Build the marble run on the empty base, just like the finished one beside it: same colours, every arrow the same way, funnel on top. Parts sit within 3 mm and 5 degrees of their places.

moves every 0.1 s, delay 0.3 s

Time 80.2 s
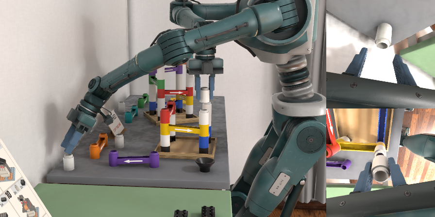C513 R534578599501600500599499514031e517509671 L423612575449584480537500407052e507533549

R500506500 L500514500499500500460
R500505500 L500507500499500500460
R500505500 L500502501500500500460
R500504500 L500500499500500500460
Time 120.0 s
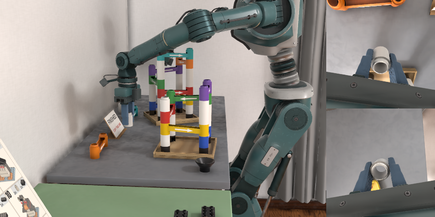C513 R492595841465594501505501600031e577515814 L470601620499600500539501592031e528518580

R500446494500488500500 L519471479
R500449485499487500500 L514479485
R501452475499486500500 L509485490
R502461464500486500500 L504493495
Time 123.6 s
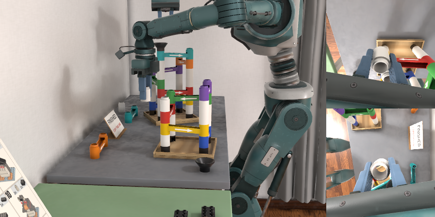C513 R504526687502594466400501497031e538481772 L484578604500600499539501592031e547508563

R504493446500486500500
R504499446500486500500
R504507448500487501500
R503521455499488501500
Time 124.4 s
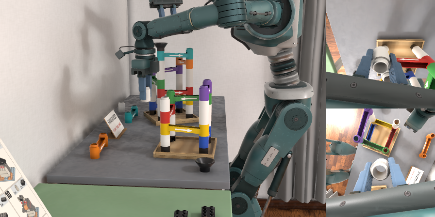C513 R508525641516594469410501457031e532485725 L484578604500600499539501592031e547508563

R501555499500493501500
R500549501500495501500
R500540501500496500500
R500530501500497500500
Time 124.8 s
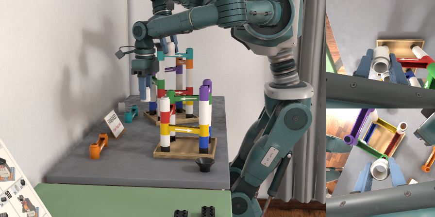C513 R508547635521593471417501444031e530497718 L484578604500600499539501592031e547508563

R500521500
R500510500
hold
R500500500
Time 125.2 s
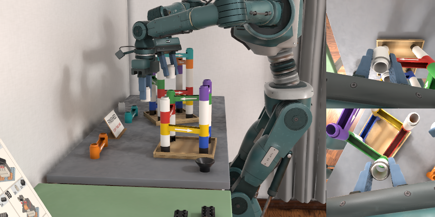C513 R508565635522593472421500439031e530507718 L484578604500600499539501592031e547508563

hold
R500501500
R501507500
R501514500
R501515500
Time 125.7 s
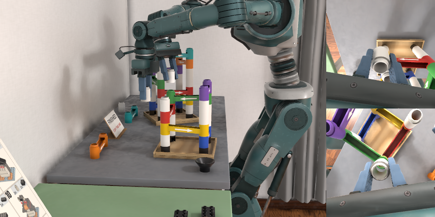C513 R508568635522593472421500439031e530508717 L484578604500600499539501592031e547508563

R500512500
R501509500
R500507500
R499505500
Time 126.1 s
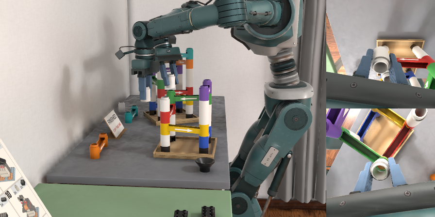C513 R509573635522593472421500439031e530511717 L484578604500600499539501592031e547508563

R500504500
R500504500
R500503501
hold
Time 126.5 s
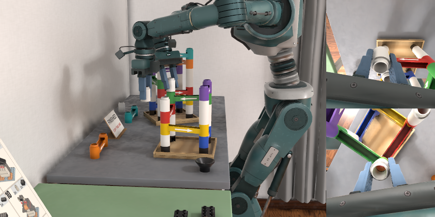C513 R509576635522593472421500439031e530513717 L484578604500600499539501592031e547508563

R500501500
hold
hold
R500501500500500500514
hold
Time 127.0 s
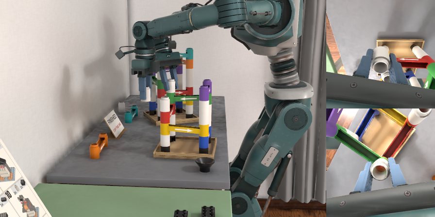C513 R509576635522593472421500439031e530513717 L484578604500600499539501592031e547508563

hold
hold
hold
hold
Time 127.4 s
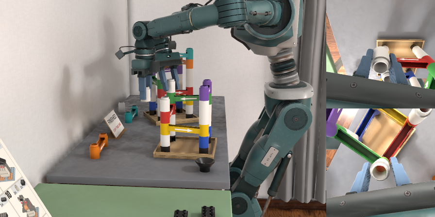C513 R509577635522593472421500439044e530513717 L484578604500600499539501592031e547508563

R500495500 L501496500500501500500
R500487500 L501489500500504500500
R500474501500499500500 L507481501500507500500
R499462503500498500500 L516476502500510500500
R497455509500495500507 L524479503500511500500
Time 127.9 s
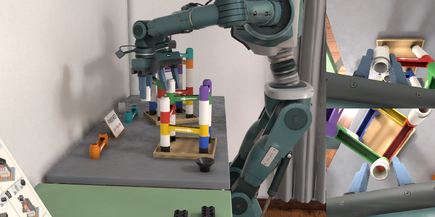C513 R509575635522593472421500439045e530513717 L485577604500600499540501592031e547508563

R493454520499490499500 L530489503500511499500
R488463533499485499500 L527496503500510499500
R483477544499481499500 L520500503500508500500
R482490550500475498500 L512501502500505500500
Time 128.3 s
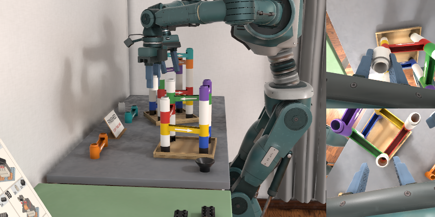C513 R508559638523593473425500434052e529505719 L492568605500600499553501585031e552507560

R481500553500470498500 L506501501
R481505554499467498500 L502501500501501499500
R480506555499465498500
R480505555500463498500 L499500500500500500500
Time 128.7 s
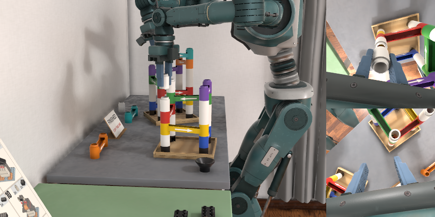C513 R500550657532593481450500414052e528501728 L500568606500600499562501579031e558508557

R480506555501463498500
R479506556501463498500
R479506555501463498500
R478506556501462498500
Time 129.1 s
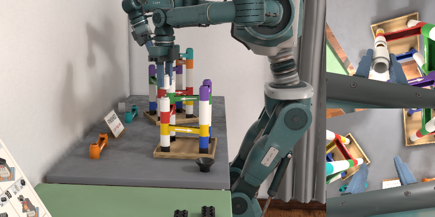C513 R492552681540592499500498400052e527503731 L500568605500600500562500579031e558508557

R477506555501463499500
R476505556502462499500
R476505555502463499500
R475505554502462499500
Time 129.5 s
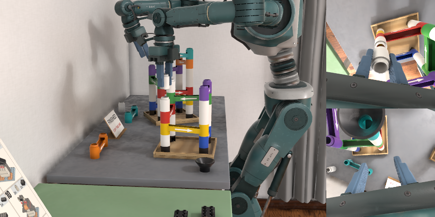C513 R482555705537591520552498415052e527504732 L500568605500600500562500579031e558508557

R475505554502463499500
R475505554502463500500
R475505553502463500500
R475505552502463500500
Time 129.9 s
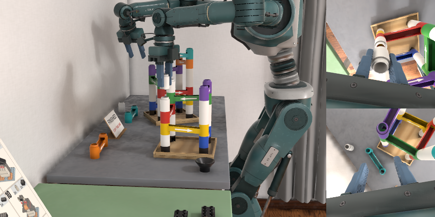C513 R472558728521590539590499456052e526503742 L500568605500600500562500579031e558508557

R474506552502463500500
R475510549502463500500
R476516547502463501500
R478526541502463501500
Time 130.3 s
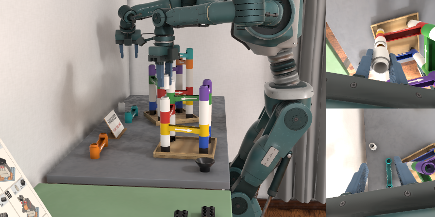C513 R462560749499589546600500503052e528500759 L500568605500600500562500579031e558508557

R482537532502464501500
R486547521501464502500
R491552509501464502500
R496555501501466502500
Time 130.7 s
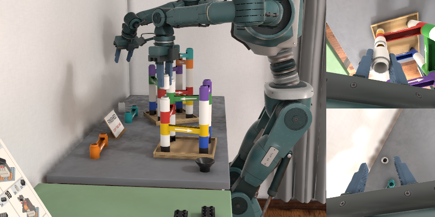C513 R451569771470587539580500560052e534502775 L500568606500600500562500579031e558508557

R498556497500471502500
R499553497500476501500
R499547497500481501500
R499537497500486501500
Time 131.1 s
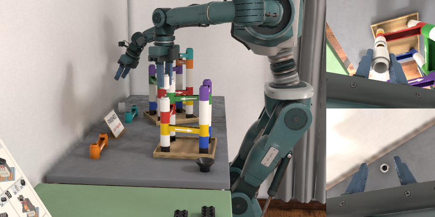C513 R447591774452585520540501592052e539513785 L500568605500600500562500579031e558508557

R500526497500491501500
R500515499500495501500
R500506500
hold
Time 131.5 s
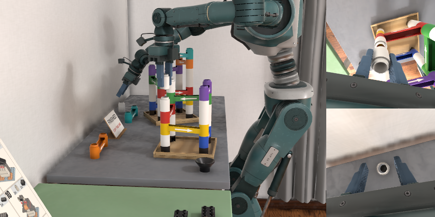C513 R447609773447584507515501599052e540525784 L500568605500600500562500579031e558508557

hold
hold
R500510500 L500507500
R500520500 L501514500
R500526499 L500516500
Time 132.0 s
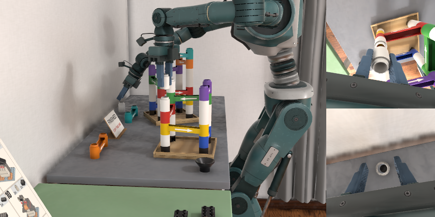C513 R447612773446584506512501599052e540528784 L500568605500600500562500579031e558508557

R500526500 L500513500e499498501
R500521500 L500509500
R500514500500500500460 L500506500
R500507500500500500460 L501505500
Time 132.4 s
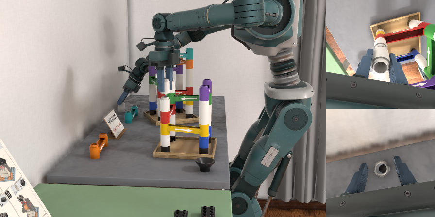C513 R447618773446584506512501599052e540533780 L500572605500600500562500579031e558509557

R500502500500500500460 L500504500
R500500501500500500460 L500504500
L500503500
L500502500
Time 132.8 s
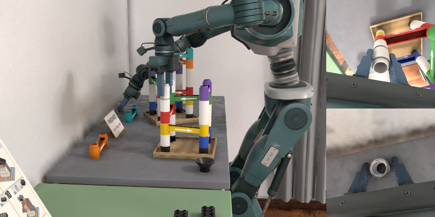C513 R447626773446584506513502599041e540538775 L500576605500600500562500579031e557508557

hold
hold
hold
hold
L500501500500500500514
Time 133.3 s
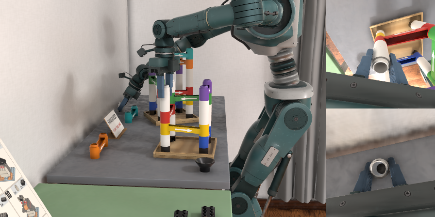C513 R447626773446584506513502599031e540538775 L500577606500600499562500579031e557508557

hold
hold
hold
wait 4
R500496499 L500495500
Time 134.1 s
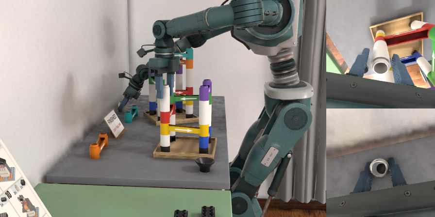C513 R447626773446584506513502599031e540538775 L500577606500600500562500578045e557508557

R500487499 L500487500
R500475500500499500500 L500475500500502500500
R500463500 L499463501500506500500
R500453500500498500500e504465523 L497455505500515500500
R500448500500496499500e505464521 L493451510500526500500
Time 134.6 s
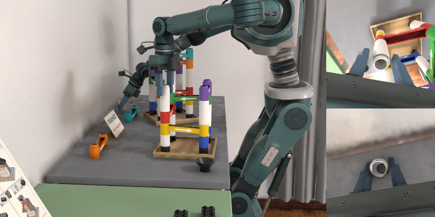C513 R447622773446584506512501599031e540536777 L500574605500600499562500578045e558508557

R500446499500494499500e509465520 L487458519500533500500
R500446498499493500500 L481472529500535500500
R501446495499493500500 L478488534499536500500
R503446490500492500500 L477501534499536500500
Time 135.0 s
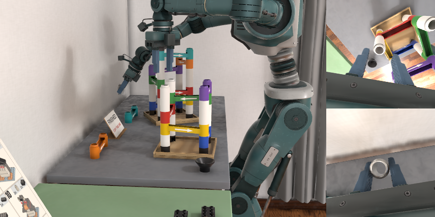C513 R447601773446584503508501600031e541523786 L498554609500600500582500558045e556504558

R507451482500491499500 L482511526500531500500e475496519
R510455473500490499500 L489515516500524500500
R514462465500490500500 L495512507500516500500
R517471458500490500500 L499506502501507500500
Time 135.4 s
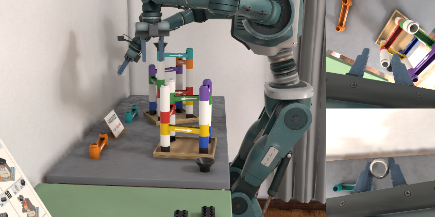C513 R448578770445584497496501600031e546510794 L489550623500600499600500509045e542500567

R519477453500491500500
R520482452500491500500
R520485450499490500500e496487493
R520486450499490499500
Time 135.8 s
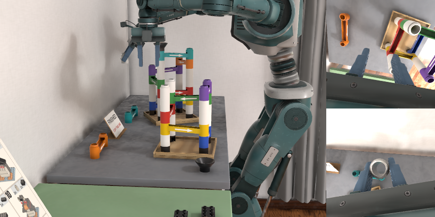C513 R454563754447584489481501598031e549502796 L487554626500600499599499489045e538500570

R521485450500490500500
R521484450500491500500
R521485451500491500500
R520485451500490500500
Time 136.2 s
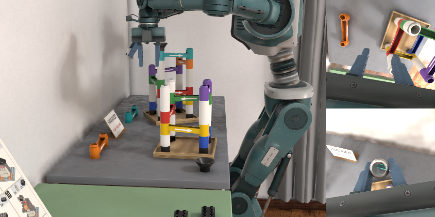C513 R463556732449584481467501594031e547496793 L487554626500600500599500489045e539500570

R521485451500490500500
R521485450499491499500e489487478
R521485450500491499500
R521485451500490500500
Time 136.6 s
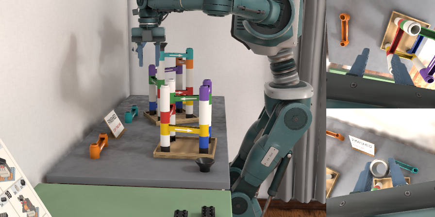C513 R473549711452584475454500589031e543492787 L487554626500600500599500489045e539500570

R521485451499490500500
R521485452499491500500
R521484451500491500500
R521484450500490500500
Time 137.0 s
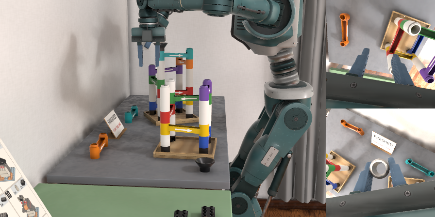C513 R482543690456584468442501581031e538487777 L487554626500600500599500489045e539500570

R521485450500490500500e494489465
R521485452500491500500
R521484451499492500500
R521485452499493500500
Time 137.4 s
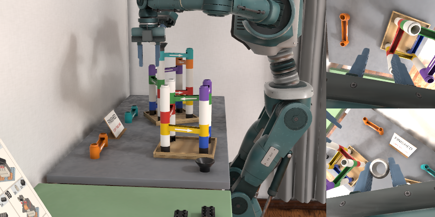C513 R491536668462584462431501572031e534483763 L487554626500600500599500489045e539500570

R520486455500494500500
R517487460500495501500
R513490469500496500500
R510493478499497500500
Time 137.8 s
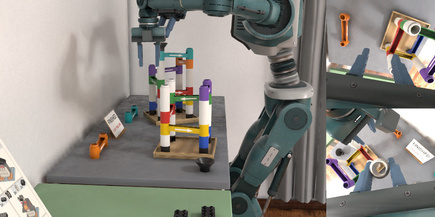C513 R501529647467584457423502564031e532479747 L487554626500600500599500489045e539501570

R506496487
hold
R500499499
hold
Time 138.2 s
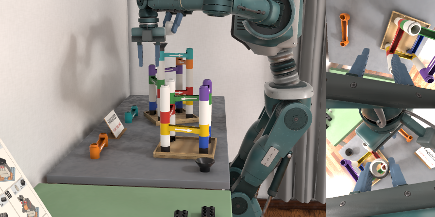C513 R506526635469584456420502560031e533478735 L487554626500600500599500489045e539501570

hold
R500502500 L500502500
R500507500e501505499 L500507500e500505500
R500514500e501512499 L500514500e500513500
R500520500e500519500 L500520500e500519500
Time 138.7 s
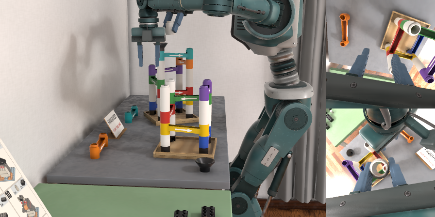C513 R506525635469584455420502560031e533478734 L487554626500600500599500489045e539501570

R500525500e499522500 L500525500e500522500
R499525500e499522500 L500525500e500522500
R499522500e500520500 L500522500e500521500
R500520500e500520500 L500520500e500520500
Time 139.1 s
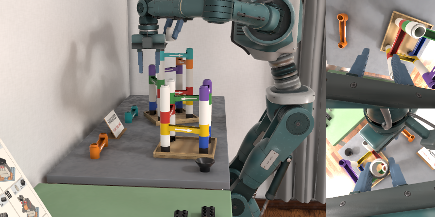C513 R506533634469584455420502560031e533483734 L487561626500600500599500489045e539505570

R500519500e500520500 L500519500e500520500
R500520500e500520500 L500519500e500520500
R500519500e500520500 L500519500e500520500
R500519500e500520500 L500520500e500520500
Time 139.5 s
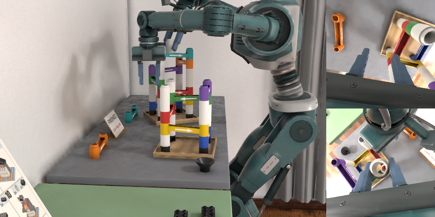C513 R506542634469584455420502560031e533492734 L487571626500600500599500489045e539515570

R500519500e500519500 L500519500e500519500
R500518501e500518500 L500518500e500518500
R500517500e501518500 L500517500e500518500
R500513500e502518500 L500514500e500518500
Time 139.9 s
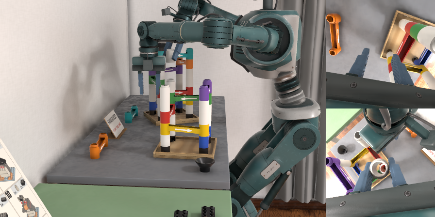C513 R506551634469584455420502560031e533501734 L487580626500600500599500489045e539523570

R500507500
hold
hold
L500502500
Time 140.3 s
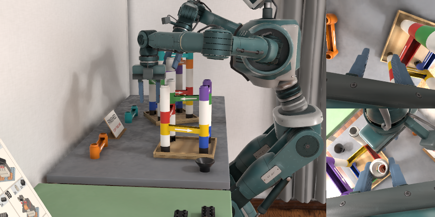C513 R506557635469584455420502560031e533509734 L487586626500600500599500489045e539531570

hold
hold
R501506500
R501514499
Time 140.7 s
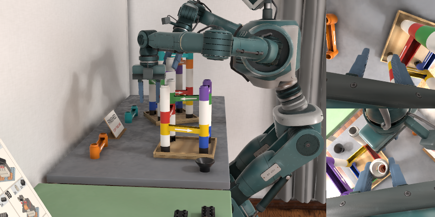C513 R506557635469584455420502560031e533509734 L487586626500600500599500489045e539532570

R501516499
R501514500
R501510500
R500508500501500500500
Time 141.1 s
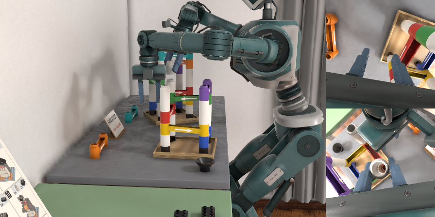C513 R507561634469584455420502560031e533510734 L487586626500600500599500489045e539532570

R500506500
R500505500
R500504500
R500503500
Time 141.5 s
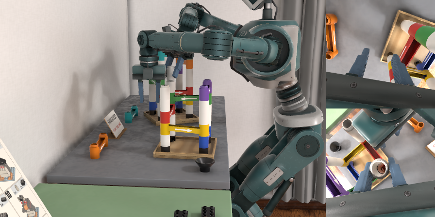C513 R507565634469584456420501560031e532512733 L487586626500600500599500489045e539532570

R500502500
hold
R500502500500500500500
hold
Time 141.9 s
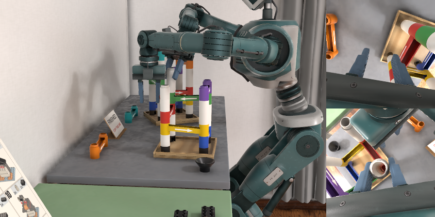C513 R507566634468584456420501560031e532513733 L487586626500600500599500489045e539532570

R500502500500500500514
hold
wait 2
R500499500
R500493500
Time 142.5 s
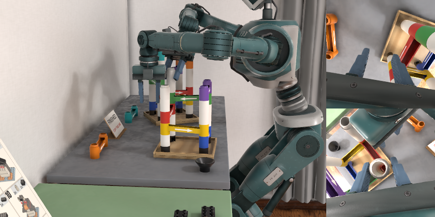C513 R507567634468584456420501560044e532513733 L487586626500600500599500489045e539532570

R500485500
R501473502 L496498506
R504464505 L491495513
R512464515 L484492524
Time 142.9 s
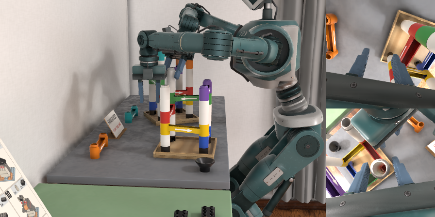C513 R507565634468584456420501560045e532512733 L487586626500600500599500489045e539532570

R521469526 L478489534
R528480534 L477488537499500501500
R531491538 L478489534
R530499536 L482491526
